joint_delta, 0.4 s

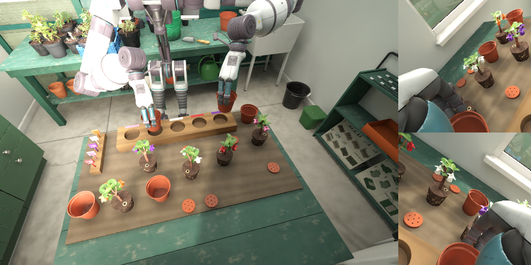R joints 47 23 -48 125 22 -100 46, 559 22 155, 0 0 -100, 97 23 0, 84, tips 22 0 154, 30 104 155, 6 104 155. L joints 83 88 -78 133 65 -57 38, 508 352 243, 1 1 -100, -97 25 0, 83, tips 22 -6 153, 30 -109 155, 6 -110 154. Torso joints 559. Base. Camera 1141 252 733, -64 -2 -76, -1 100 -1

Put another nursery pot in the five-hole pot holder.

R500500500500501499500485t500507501i500495500m500498500 L428505458519395567544485t500493500i500504500m500503500
